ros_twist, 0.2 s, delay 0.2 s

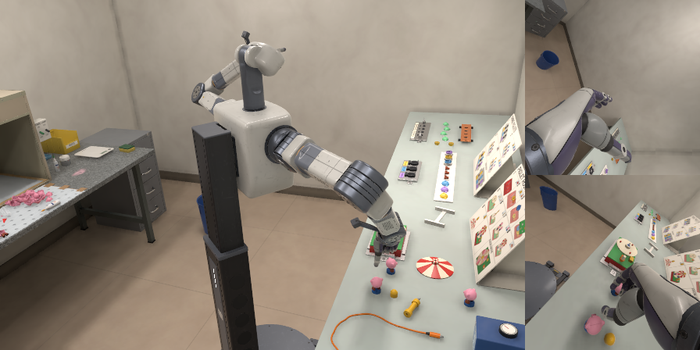R 287 -351 101, -10 11 -99, 72 69 1, 21, tips 15 22 124, 15 72 126, 6 44 74, -10 40 66, -21 39 59. L 376 445 662, 99 10 3, 8 -93 36, 96, tips 15 12 123, 21 -106 124, 4 -106 125, -13 -107 122, -28 -104 102. Base. Camera -532 -1302 990, 37 83 -42, 89 -44 -8

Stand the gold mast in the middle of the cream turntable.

right_twist: {linear: {x: 0.011, y: -0.037, z: -0.012}, angular: {x: -0.11, y: -0.31, z: 1.22}}
right_gripper: {position: 0.018}
right_thumb: {thumb_x: 0.000, thumb_y: -0.013, thumb_z: 0.005}
right_index: {index_x: 0.000, index_y: 0.028, index_z: 0.008}
right_middle: {middle_x: 0.000, middle_y: 0.000, middle_z: 0.012}
right_ring: {ring_x: 0.000, ring_y: 0.005, ring_z: 0.010}
right_little: {little_x: -0.002, little_y: 0.000, little_z: 0.007}
left_twist: {linear: {x: 0.000, y: 0.000, z: 0.000}, angular: {x: 0.00, y: 0.00, z: 0.00}}
left_gripper: {position: 0.096}
left_thumb: {thumb_x: 0.000, thumb_y: 0.000, thumb_z: 0.000}
left_index: {index_x: 0.000, index_y: 0.000, index_z: 0.000}
left_middle: {middle_x: 0.000, middle_y: 0.000, middle_z: 0.000}
left_ring: {ring_x: 0.000, ring_y: 0.000, ring_z: 0.000}
left_little: {little_x: 0.000, little_y: 0.000, little_z: 0.000}
cmd_vel: {linear: {x: 0.000, y: 0.000}, angular: {z: 0.00}}
